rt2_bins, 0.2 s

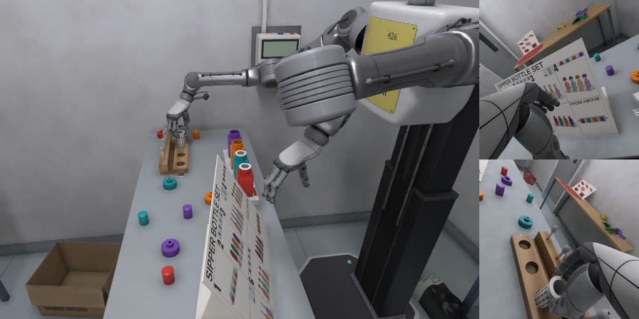R 715 -473 94, 0 0 -100, 77 64 0, 26, tips 15 27 134, 26 70 135, 7 70 136, -11 44 69. L 403 139 207, 0 0 -100, -94 -34 0, 104, tips 9 10 133, 25 -112 135, 6 -113 135, -11 -113 131. Base. Camera 623 790 696, -12 -85 -51, -99 14 1

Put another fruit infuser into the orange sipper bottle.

0 128 128 147 128 128 128 227 128 128 128 128 127 128 128 127 128 128 128 127 128 128 128 128 128 128 0 128 128 128 128 128 128 128 128 128 128 128 128 128 128 128
